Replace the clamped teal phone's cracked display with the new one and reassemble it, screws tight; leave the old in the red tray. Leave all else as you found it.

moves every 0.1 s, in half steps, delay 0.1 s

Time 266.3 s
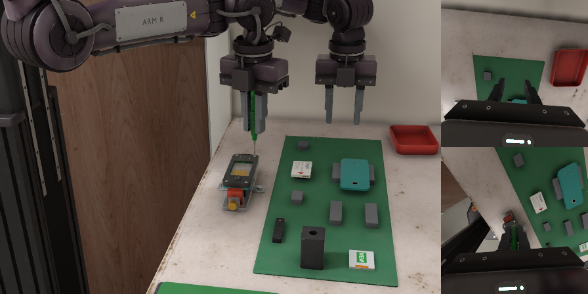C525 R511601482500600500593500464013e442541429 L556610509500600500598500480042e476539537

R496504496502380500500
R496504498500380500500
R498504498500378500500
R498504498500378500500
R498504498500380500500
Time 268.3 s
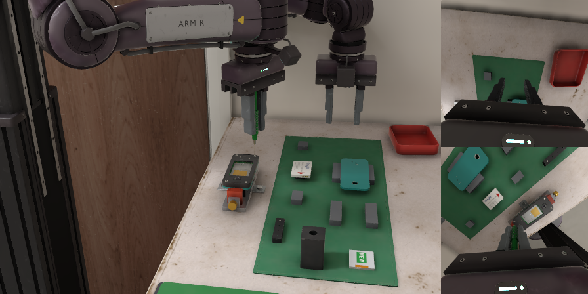C525 R511601482500600500445500416013e451539428 L556610509500600500598500480042e476539537

R498502498500380500500e504500496
R498502498500380500500e504500496
R498502498500382500500e502500496
R498502498500380500500e504500496
R496502498500380500500e504500496
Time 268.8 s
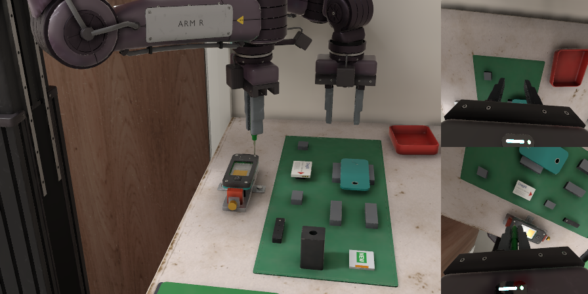C525 R511601482500600500552500415013e451539428 L556610509500600500598500480042e476539537

R496502496500380500500e510498496
R498502498500406500500e510498498
R498500498500454500500
R498496498
R498494498
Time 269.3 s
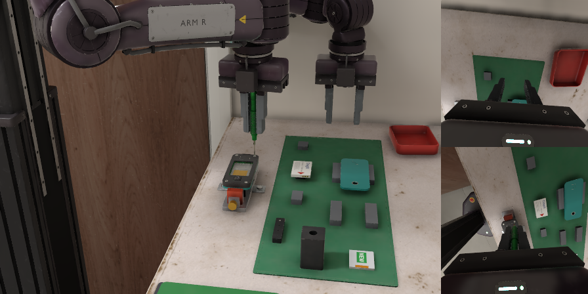C525 R511601482500600500593500463013e452539428 L556610509500600500598500480042e476539537

R498490500
R498486500
R498488498
hold
hold
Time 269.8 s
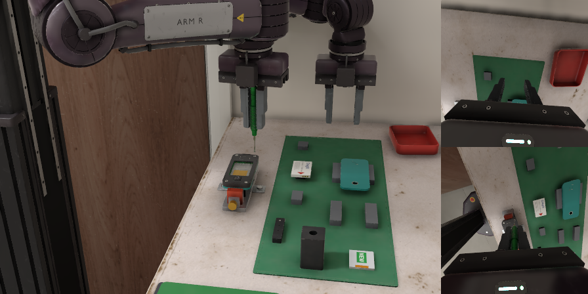C525 R511599482500600500593500463013e450539431 L556610509500600500598500480042e475539537

hold
hold
R500498494500528500500
R500498488500558500500
R500498474500584500500
R502500458500600500500
